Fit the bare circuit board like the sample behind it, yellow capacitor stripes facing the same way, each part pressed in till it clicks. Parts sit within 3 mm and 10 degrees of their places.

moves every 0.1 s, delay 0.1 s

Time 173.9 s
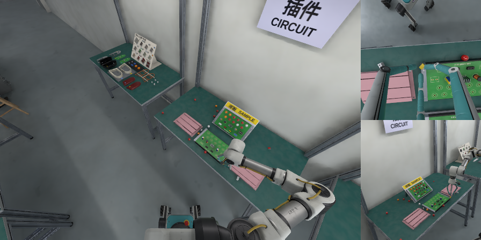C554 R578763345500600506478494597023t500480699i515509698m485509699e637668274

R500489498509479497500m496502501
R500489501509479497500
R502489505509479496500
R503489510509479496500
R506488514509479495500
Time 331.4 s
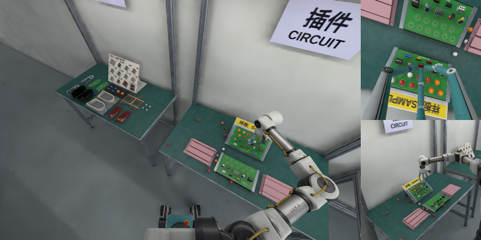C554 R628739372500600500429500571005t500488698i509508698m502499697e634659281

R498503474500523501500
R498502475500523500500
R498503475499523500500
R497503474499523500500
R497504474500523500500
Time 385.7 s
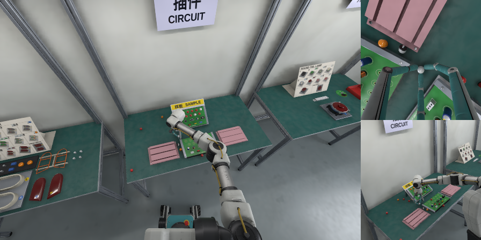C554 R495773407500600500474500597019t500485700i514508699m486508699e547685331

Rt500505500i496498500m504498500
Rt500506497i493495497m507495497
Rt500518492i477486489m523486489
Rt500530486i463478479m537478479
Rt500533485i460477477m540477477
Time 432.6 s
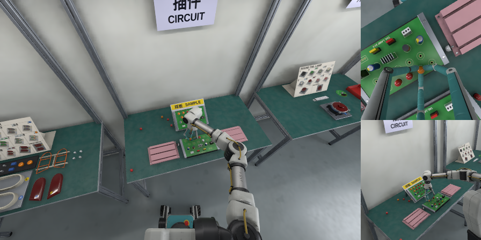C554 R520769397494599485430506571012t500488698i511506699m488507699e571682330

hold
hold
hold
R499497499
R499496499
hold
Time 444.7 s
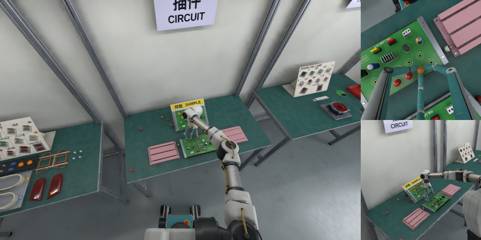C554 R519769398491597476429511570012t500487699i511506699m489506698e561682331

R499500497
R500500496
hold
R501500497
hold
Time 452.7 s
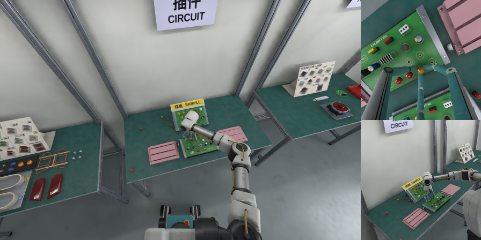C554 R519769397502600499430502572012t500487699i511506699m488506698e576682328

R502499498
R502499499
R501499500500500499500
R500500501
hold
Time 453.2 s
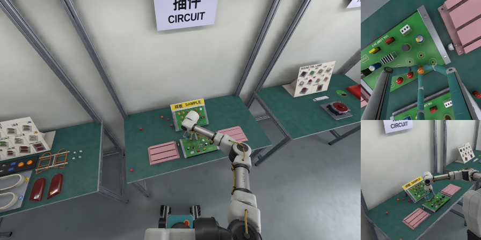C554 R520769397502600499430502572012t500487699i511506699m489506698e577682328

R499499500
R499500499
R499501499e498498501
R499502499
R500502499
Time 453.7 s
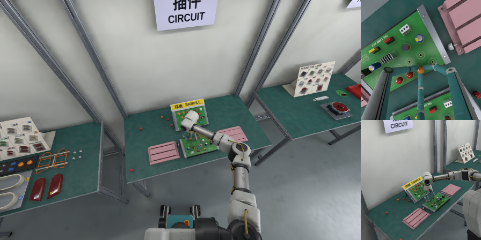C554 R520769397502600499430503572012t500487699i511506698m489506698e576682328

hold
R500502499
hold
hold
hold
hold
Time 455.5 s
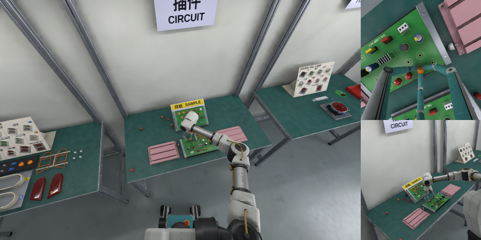C554 R519771399502600499430502572012t500487699i511505698m489505698e575683330

R500498498
R500495499
R500495498
hold
hold
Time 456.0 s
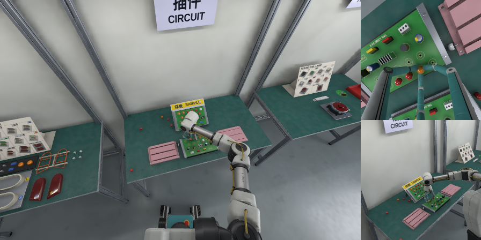C554 R520771397502600499430503572012t500487698i511506698m489506698e576682328

R500497499t500525490i469482484m531482484
R500498499t500508497i489494496m511494496
Rt500499500i500500501m499500500
Rt500499500i501500500m499500500
Rt500498500i501500500m499500500
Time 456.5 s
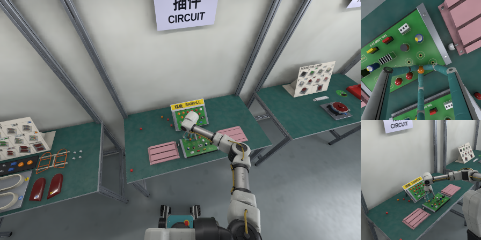C554 R520770397502600499430503572015t500486699i512507699m488507699e576682328

Rt500498500i501501499m499501500
Rt500497500i501501500m498501500
R499498499t500498500i501501500
R499495499i501500500
R498490499
R499483499i501501500m499500500
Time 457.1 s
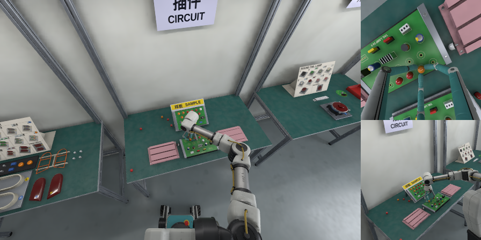C554 R520770397503600499430503572022t500483699i515508699m485509699e576682328

R498478498t500497500i503502500m497502500
R491473493501500496500t500491500i508505500m492505500
R481471487503500491500t500485500i512507500m488507500e490484507
R468477479505499485500t500485501i513508501m487508501
R459488473506499482500i509505500
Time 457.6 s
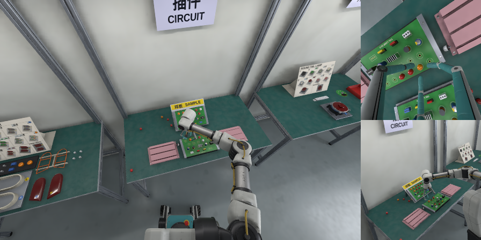C554 R516760395509600501430505572045t500470699i525514699m475514699e575678329

R458502472505499482500
R463511475505500484500
R476517483503500488500
R487518490502500493500
R496512497501500496500
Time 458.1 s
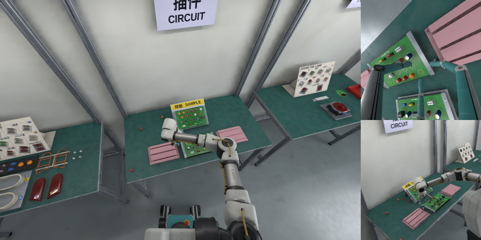C554 R504762386532595508432516572059t500464700i532518699m469518700e559678333

hold
R500500499
hold
hold
hold
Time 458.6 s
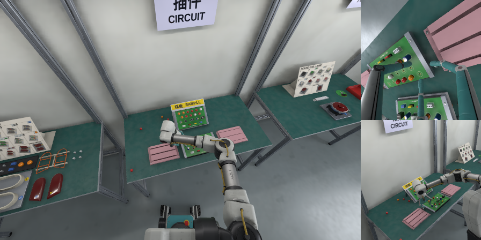C554 R503764385534594509433518572059t500464700i532518699m469518700e557679332

hold
R499505499
R499511498
R499515498
R499515498501500501500
R499514499e499505499
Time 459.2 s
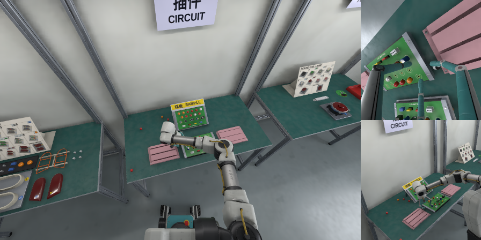C554 R503768385534594508433518572059t500464700i532518699m469518700e556681332

R499512499
R498508503
R497503506
R497500509
R497500510m499501500
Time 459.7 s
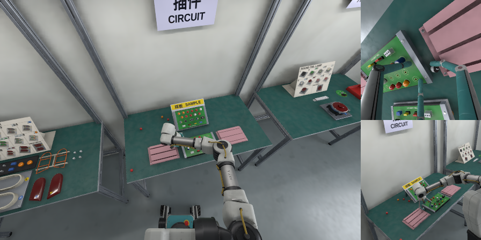C554 R503772387533594509432516572059t500464700i532518699m469517700e555683332

R497500511
R496500511m499502500
R496499511
R496499511
R496499510
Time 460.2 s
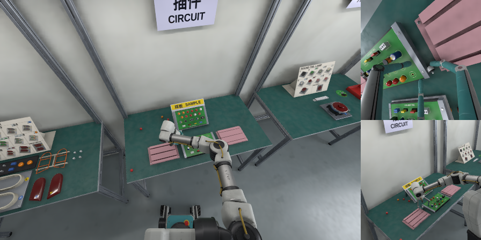C554 R502772392533594509433517572060t500463700i532518699m468519700e550683332

R496499510
R497499510
R497499511
R496499511
R496499511
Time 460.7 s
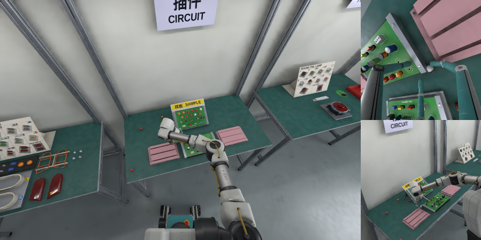C554 R500772397533594509432517572060t500463700i532518699m468519700e545682332

R496499510t500501499
R497499510
R497499510
R496498508
R498493504t500499501
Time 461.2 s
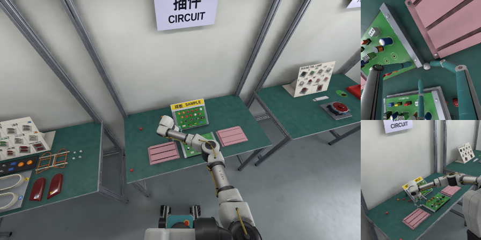C554 R499772402533594509433517572060t500464699i532518699m468519700e539682331

R499488500
R500483497
R501482496
R504483498e508489503
R508486499
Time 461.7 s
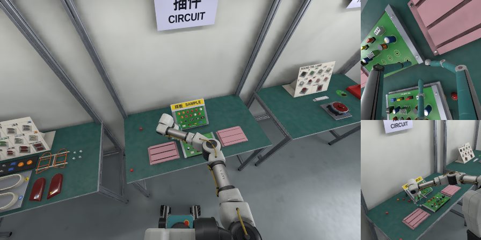C554 R499767402533594509432516572061t500463700i532518699m468519700e540680332

R510488500
R509490500
R506492501
hold
R500498499
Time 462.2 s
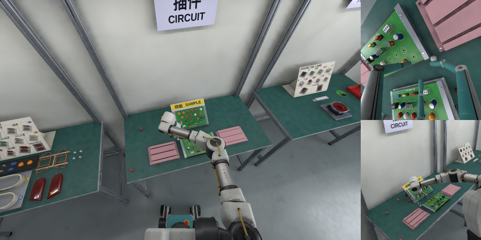C554 R503763402533594509432516572061t500463700i532518699m468519700e545677333

hold
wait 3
R497496498500504503500t500506500i495498500m505497500
R496494498501509506500t500512500i490495500m510494500
R494494497502514509500t500512500i490495500m510494500
R493496497502516510500t500504499i496498499m504497499
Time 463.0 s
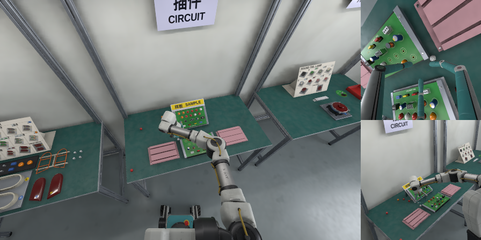C554 R502762402530595508435514575050t500469700i528516699m473516700e546677333

R492499497502517511500t500514496i483490495m517490495
R492500497501517511500t500502500i497498500m503498500
R492501497500518511500t500510498i489494497m511493497
R492502497500518511500t500495502i506503503m494504503
R493503497500518510500
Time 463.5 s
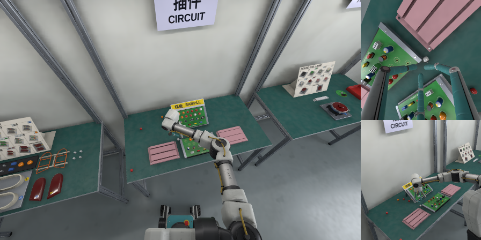C554 R498762401516599504455503589022t500481698i515509698m485508698e551679333

R494504497499518510500
R495506498499516509500e508506498
R496508498498513508500m499500500
R498506499499508505500
hold
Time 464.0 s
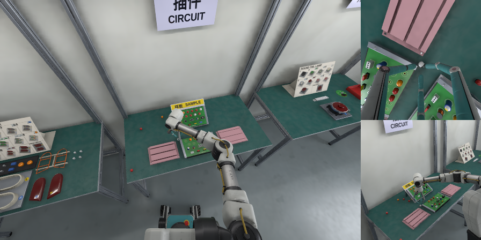C554 R495765400502600501479500598031t500478699i519511699m481511700e555682332

hold
hold
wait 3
R499503498
R499508498
R499512498
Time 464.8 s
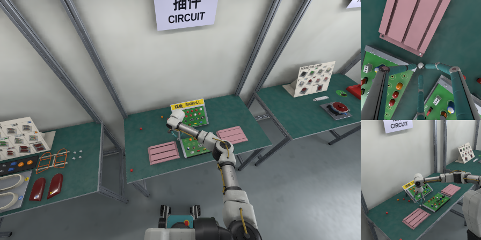C554 R494767400500600500482500598031t500478699i519511699m481511700e555683331

R499512498
R499513498
R499513499
R499512499
R499510499
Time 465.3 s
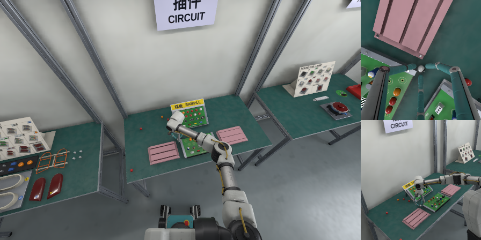C554 R494773400500600500482500598031t500478699i519511699m481511700e554686331

R499506499
hold
R499500499500499500500
hold
hold
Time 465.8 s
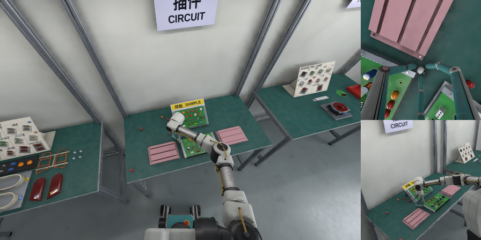C554 R494775400500600500482500598031t500478699i519511699m481511700e553687330

hold
Rt500505500i495497500m505497500
Rt500510500i491495500m509495500
Rt500503499i495497498m505497498
Rt500501500i499500500m501499500
Rt500503499i496498499m504498499
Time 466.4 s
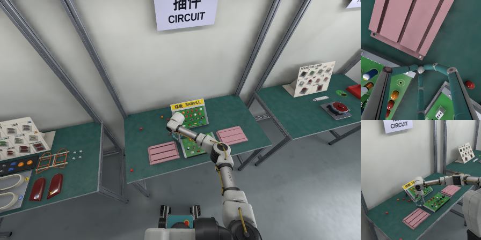C554 R494775400500600500481500598019t500484699i514507699m486508699e553687330

Rt500508499i491495498m510495498
Rt500510497i487493495m513493495
Rm513492495
Rt500509497
Ri488493496
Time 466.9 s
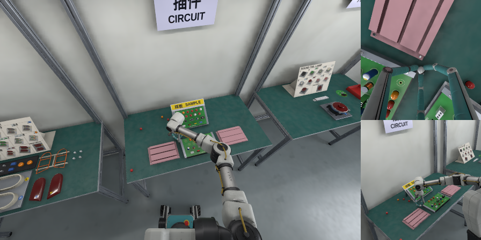C554 R494775400500600500481500598015t500486699i512507699m488507699e553687330

hold
Rt500509497m513492495
Ri487493495
Rt500510497i487492495
R499494499m514492495
R499487499
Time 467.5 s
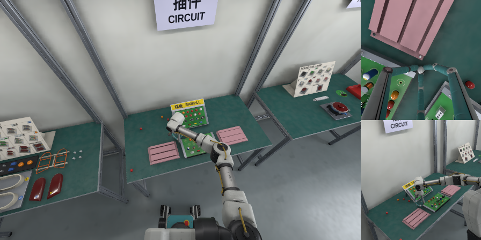C554 R494775400500600500481500598015t500486699i512507699m488507699e553687330

R495478494500501500500
R488471485500504500500
R479470474499506500500e507491502
R471475465499507500500e503494502
R467485461498507500500e498499500
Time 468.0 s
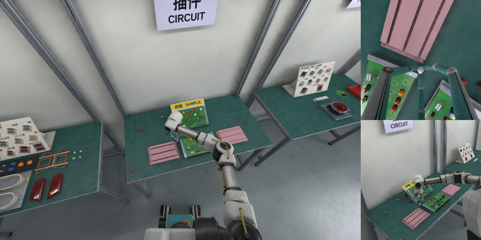C554 R490765394500600500486500599015t500486699i512507699m488507699e556685331

R467494462499507500500
R474502470499506500500
R482508479499504500500
R490510488i486493495m513491495
R496506495499501500500
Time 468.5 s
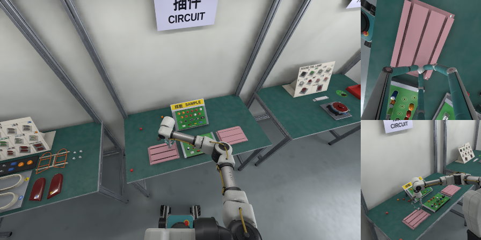C554 R478765381500600498495502600015t500486699i512507699m488507699e555686331

R498502498
hold
R499499499
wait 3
R499503499500494500500
R499507499500489500500
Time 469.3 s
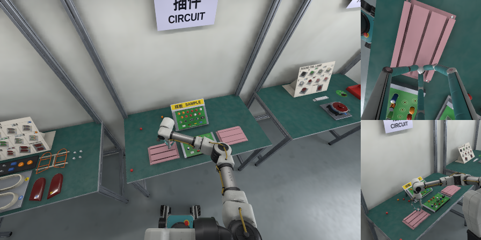C554 R478766381500600498495502600015t500486699i512507699m487507699e554687330

R499510498500485500500
R499509498500485500500
R500509499501489500500
R500508499
hold
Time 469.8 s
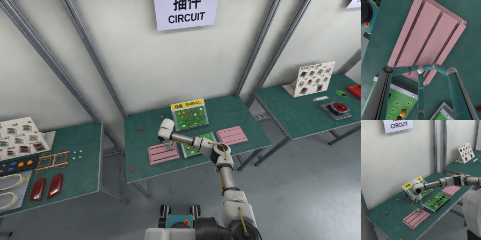C554 R478770380500600497477502597015t500486699i512507699m487507699e553688330

R499501499500500500500
hold
R499499499i487492495m514492494
hold
Rt500507498i490494496m511494496
Rt500502499i497498499m503498499
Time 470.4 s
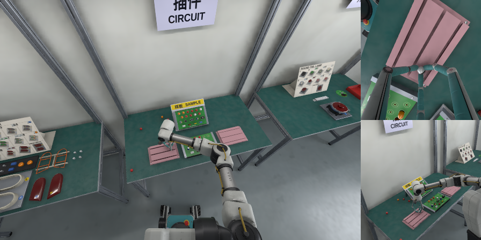C554 R478772380500600498475502597015t500486699i512507699m488507699e553689330

Rt500499500i500501500m499500500
Rt500499500i501501500m499501500
Rt500498500i501501500m498501500
Rt500498500i502501500m498501500
Rt500495500i505503500m495503500
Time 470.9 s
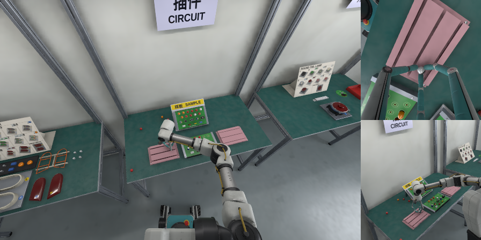C554 R478772380500600498475502597019t500484699i514508699m486508700e553689330

hold
Rt500496500i504502500
hold
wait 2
R499497499
R499494499
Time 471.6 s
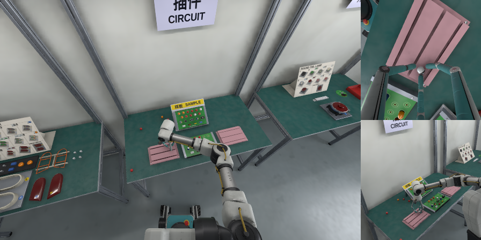C554 R478772380500600498475502597031t500478699i519511699m481511700e553689330

R499489499
R499486499500499500500
R499487498502493499500
R499491498505487498500e505493502
R499495497507482497500e506492502
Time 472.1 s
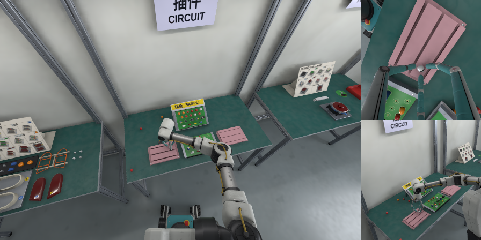C554 R478768380500600498473502596031t500478699i519511699m481511700e554687330

R499496496507479497500
R499497496507478497500
R498498496507478496500
R498499495507479496500
R498498496507479495500
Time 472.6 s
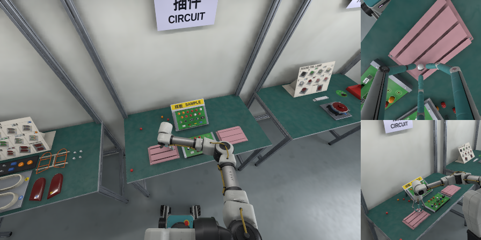C554 R478766380503599510445494583031t500478699i519511699m481511700e557685331

R498498496507479495500
R498498496506479494500
R498499495506479493500
R499499496506479493500
R498500495506479493500e502492502
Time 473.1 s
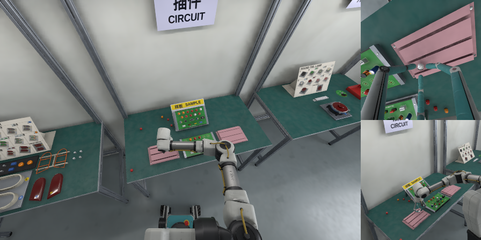C554 R478766379506598521421492561031t500478699i519511699m481511700e558683331

R499500496506479492500
R498499496506479491500
R498499495506479491500
R498499495506480491500
R498500495506480490500
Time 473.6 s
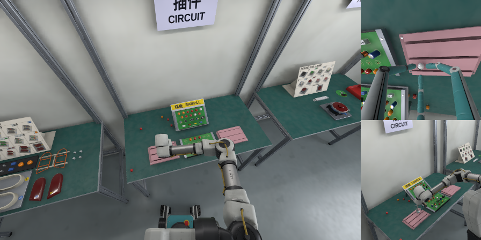C554 R477766379509594532405499531031t500478699i519511699m481511700e558680332

R498499496505480490500
R498500496505480489500
R498500496505481489500e493490503
R498500495505481488500
R498499496505481488500
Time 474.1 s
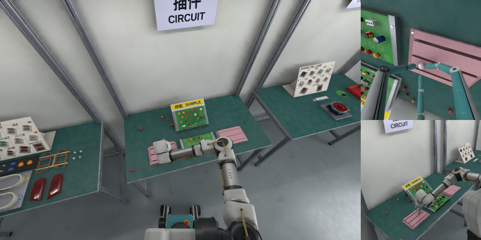C554 R477766378512589543401513502031t500478699i519511699m481511700e556677333

R499500495505481487500
R499500496505482487500
R498500496504482487500
R498500496504483486500
R498500496504483486500
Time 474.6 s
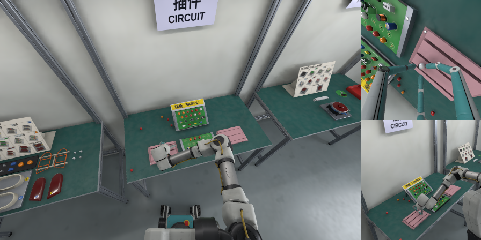C554 R477766377515583554408532476031t500478699i519511699m481511700e552672334

R498500496505483485500
R499500496504483485500
R498500496504483484500e483489501
R498500496504484484500e482488501
R498501496504484484500
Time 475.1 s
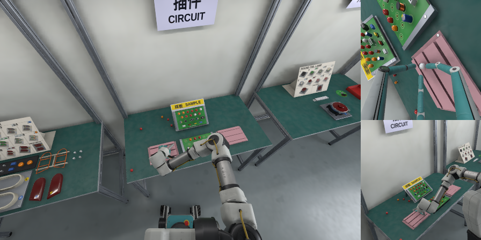C554 R477766376517576563427553456031t500478699i519511699m481511700e545669335

R499501496504485483500
R499500496504485483500e489505498
R498500496503485482500e492508498
R498501495503486482500e492512497
R499501497504486482500e492513497
